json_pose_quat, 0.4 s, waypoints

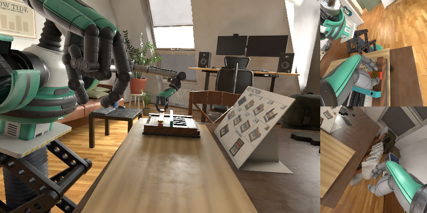R 419 -383 304, 1 0 -100, 100 -1 1, 22, tips 15 28 124, 24 65 125, 6 65 125, -10 40 66, -22 39 59. L 409 536 90, 0 0 -100, 82 58 0, 19, tips 15 -30 125, 24 -63 126, 6 -65 126, -10 -43 55, -22 -42 51. Base. Camera 545 -659 352, -12 97 -20, 99 14 5
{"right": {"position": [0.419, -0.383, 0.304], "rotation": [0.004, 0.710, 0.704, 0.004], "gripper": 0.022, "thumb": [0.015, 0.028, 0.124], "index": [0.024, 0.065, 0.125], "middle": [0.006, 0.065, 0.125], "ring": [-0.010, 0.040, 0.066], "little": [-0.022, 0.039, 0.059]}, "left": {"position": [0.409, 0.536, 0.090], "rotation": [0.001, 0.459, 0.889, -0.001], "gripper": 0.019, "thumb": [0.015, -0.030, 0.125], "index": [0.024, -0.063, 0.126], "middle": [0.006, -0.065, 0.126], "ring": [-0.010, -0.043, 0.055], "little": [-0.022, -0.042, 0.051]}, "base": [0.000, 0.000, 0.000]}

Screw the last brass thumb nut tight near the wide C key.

{"right": {"position": [0.420, -0.383, 0.303], "thumb": [0.014, 0.028, 0.124], "little": [-0.021, 0.039, 0.059]}, "left": {"position": [0.409, 0.535, 0.091], "rotation": [-0.006, 0.320, 0.947, 0.002], "gripper": 0.022, "thumb": [0.015, -0.029, 0.125], "index": [0.024, -0.064, 0.125], "middle": [0.006, -0.066, 0.126], "ring": [-0.010, -0.044, 0.055], "little": [-0.021, -0.041, 0.051]}}
